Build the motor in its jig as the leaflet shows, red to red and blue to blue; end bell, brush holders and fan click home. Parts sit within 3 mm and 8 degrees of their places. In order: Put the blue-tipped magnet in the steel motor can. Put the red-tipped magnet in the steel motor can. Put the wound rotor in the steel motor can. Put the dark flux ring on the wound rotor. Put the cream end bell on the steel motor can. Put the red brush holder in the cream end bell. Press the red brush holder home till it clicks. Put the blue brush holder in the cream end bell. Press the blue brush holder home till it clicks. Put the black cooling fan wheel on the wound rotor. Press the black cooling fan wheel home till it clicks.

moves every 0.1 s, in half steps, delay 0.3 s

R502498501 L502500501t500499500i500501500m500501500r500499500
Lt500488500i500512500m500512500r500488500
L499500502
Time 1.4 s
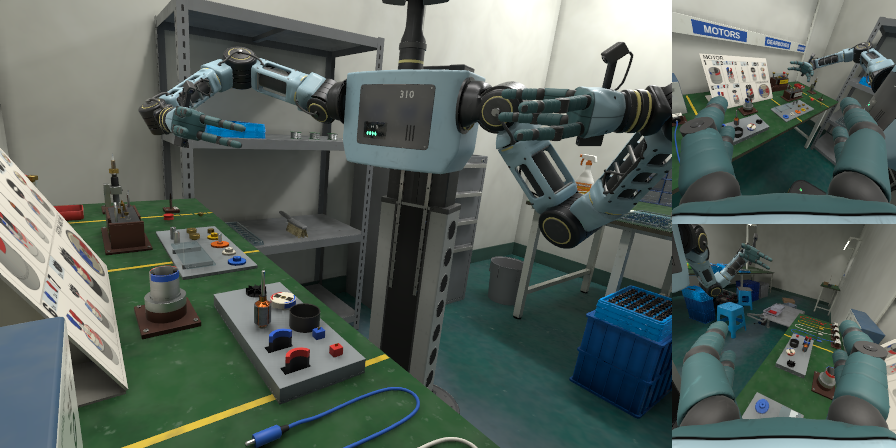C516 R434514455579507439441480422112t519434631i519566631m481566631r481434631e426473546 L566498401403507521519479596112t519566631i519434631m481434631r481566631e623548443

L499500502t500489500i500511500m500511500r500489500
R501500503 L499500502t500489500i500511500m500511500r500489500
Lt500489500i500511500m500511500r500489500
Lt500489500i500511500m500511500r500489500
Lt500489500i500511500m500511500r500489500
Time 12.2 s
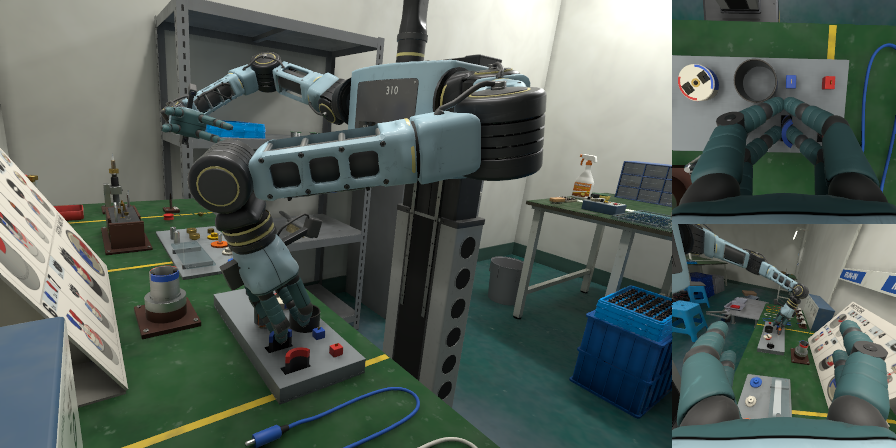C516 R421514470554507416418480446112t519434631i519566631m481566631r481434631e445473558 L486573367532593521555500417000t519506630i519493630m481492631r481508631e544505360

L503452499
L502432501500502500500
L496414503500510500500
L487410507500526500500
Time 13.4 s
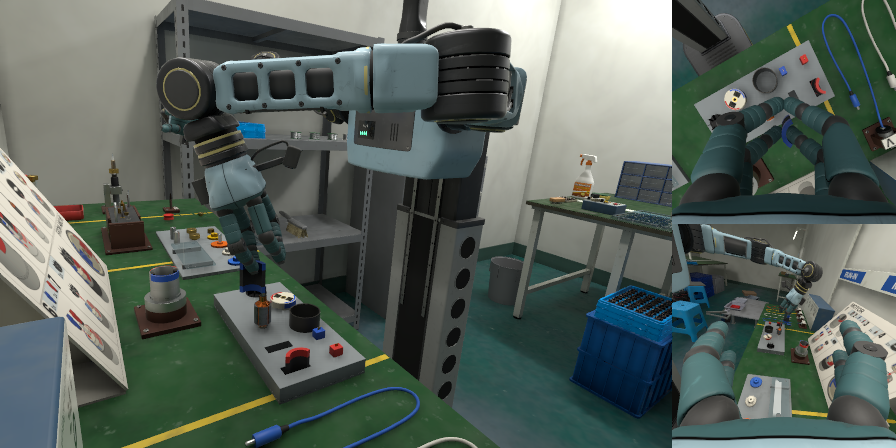C516 R421514470554507416418480446112t519434631i519566631m481566631r481434631e444473558 L473550371537593494484500401000t519506630i519493630m481492631r481508631e530491365

L443500522499610502500
L441500521499612502500
L441498521499612502500
L444498520499612502500
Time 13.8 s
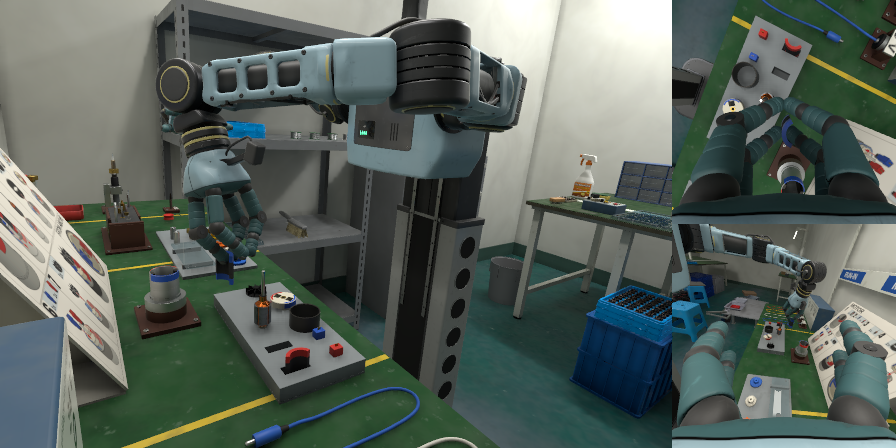C516 R421514470554507416418480446112t519434631i519566631m481566631r481434631e444472558 L464550374528593475434499425000t519506630i519493630m481492631r481509631e523489370

L445498518499610502500
L445498518501610503500
L443498517501610503500
L443498517501612503500
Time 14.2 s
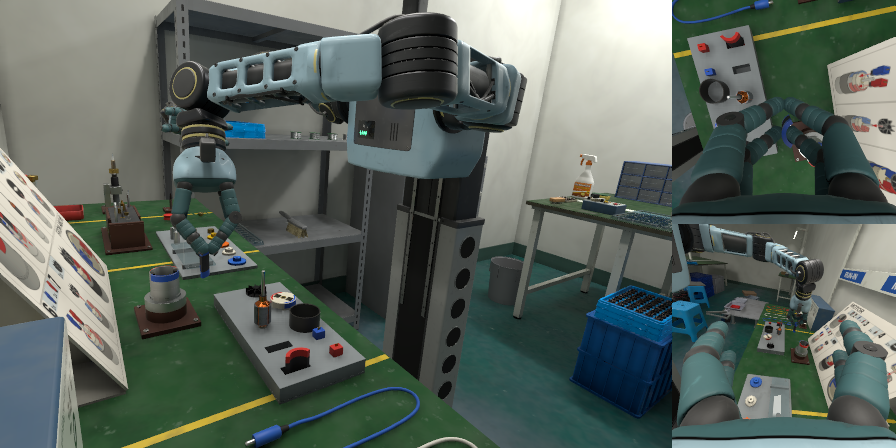C516 R421514470554507416418480446112t519434631i519566631m481566631r481434631e444472558 L454550377507593463402499480000t519506630i519493630m481492631r481509631e522487371

L443498517501612503500
L447498515501606503500
L452500513502596501500
L461500509502578501500
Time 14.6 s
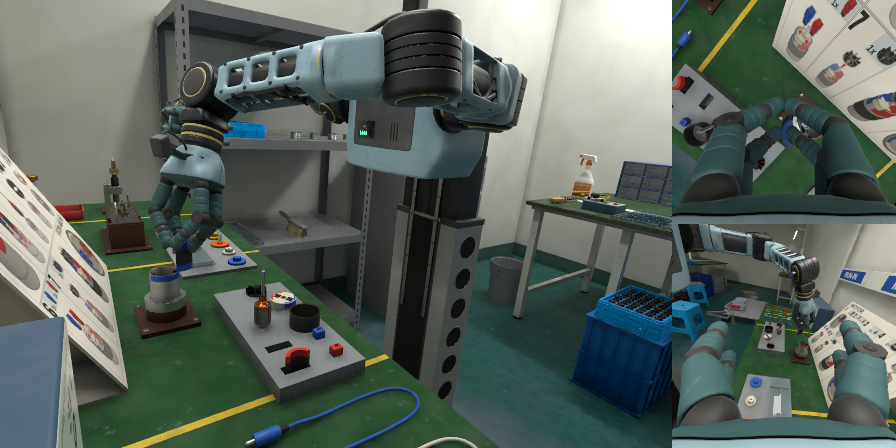C516 R421514470554507416418480446112t519434631i519566631m481566631r481434631e444472558 L442550380481593468413499549000t519506630i519493630m481492631r481509631e523487370

L471498507501556503500
L485498503501534503500
L495498502501518503500
hold
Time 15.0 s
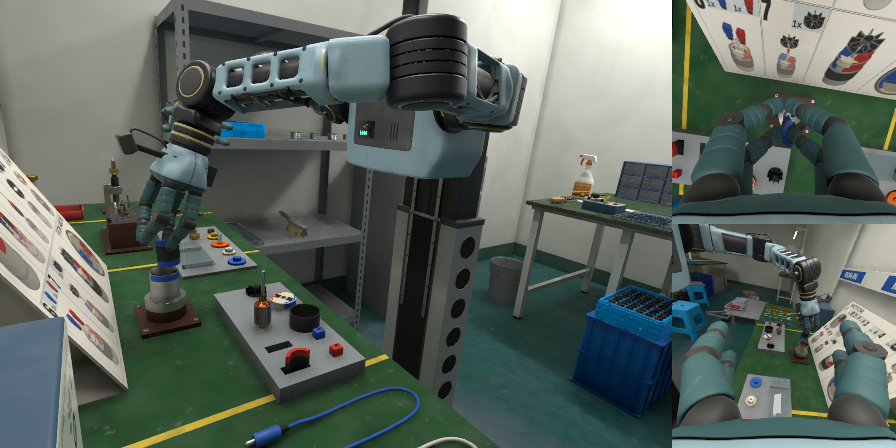C516 R421514470554507416418480446112t519434631i519566631m481566631r481434631e444472558 L435550382470593479439499580000t519506630i519493630m481492631r481508631e524489370

hold
hold
hold
hold
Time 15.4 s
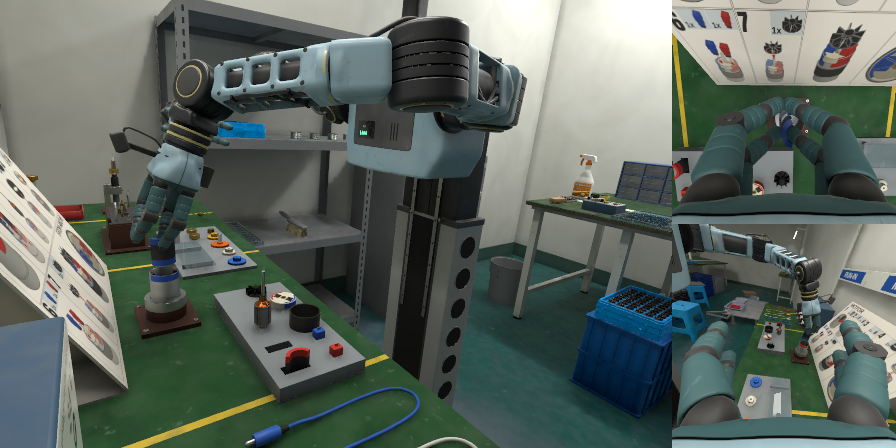C516 R421514470554507416418480446112t519434631i519566631m481566631r481434631e444472558 L434550383468593482446498584000t519506630i519493630m481492631r481508631e524489369

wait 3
L504500500497500501500
L506502501496500503500
L506506501
L505510498
L503514499
L503516499
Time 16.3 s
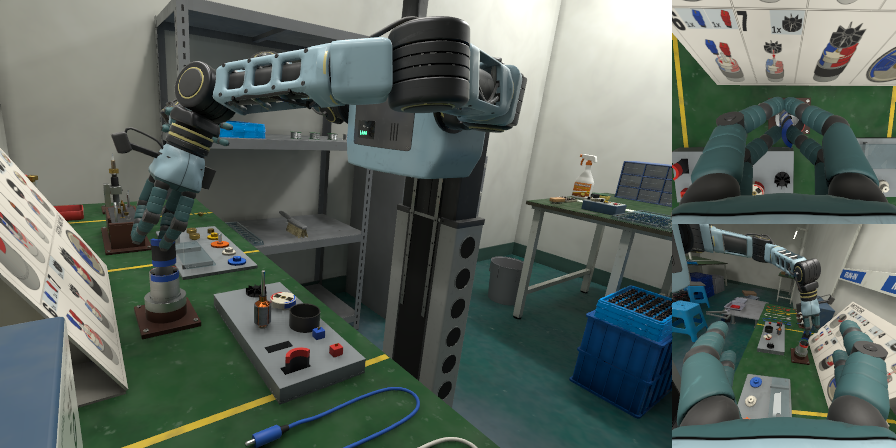C516 R421514470554507416418480446112t519434631i519566631m481566631r481434631e444472558 L434550383467592480446499584000t519506630i519493630m481492631r481508631e525489369

L503520499
L503524499
L503530499
L503534499
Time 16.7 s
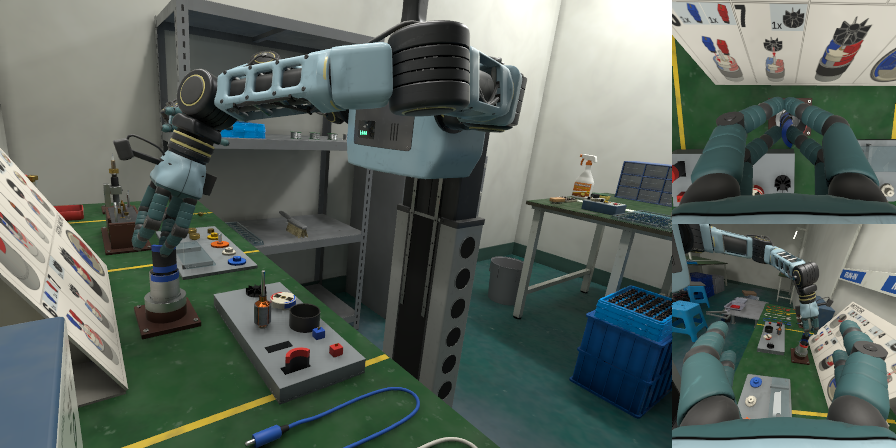C516 R421514470554507416418480446112t519434631i519566631m481566631r481434631e444472558 L434553383467592480446499584000t519506630i519493630m481492631r481508631e525490369

L504532500
L504526500
hold
hold
